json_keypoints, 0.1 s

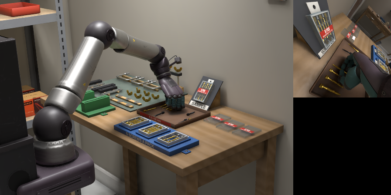R 645 97 2, 0 14 -99, 0 -99 -14, 0, tips 18 39 107, 19 55 108, 6 43 74, -10 40 66, -21 39 60. Base. Camera -537 -1192 653, 60 74 -32, 77 -64 -4
{"arm": {"points": [644.6, 79.9, 120.4, 645.0, 106.5, 3.0, 645.0, 86.7, 0.2], "thumb": [17.9, 38.8, 106.6], "index": [18.9, 54.7, 107.8], "middle": [6.3, 43.4, 73.9], "ring": [-9.8, 40.1, 66.1], "little": [-21.4, 38.8, 60.0]}, "base": [0.0, 0.0, 0.000]}

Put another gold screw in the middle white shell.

{"arm": {"points": [644.6, 80.1, 119.6, 644.9, 106.9, 2.2, 644.9, 87.0, -0.6], "thumb": [17.9, 40.8, 104.6], "index": [18.9, 51.8, 105.8], "middle": [6.3, 43.4, 70.9], "ring": [-9.8, 40.1, 63.1], "little": [-20.4, 38.8, 56.9]}, "base": [-0.1, 0.2, 0.000]}
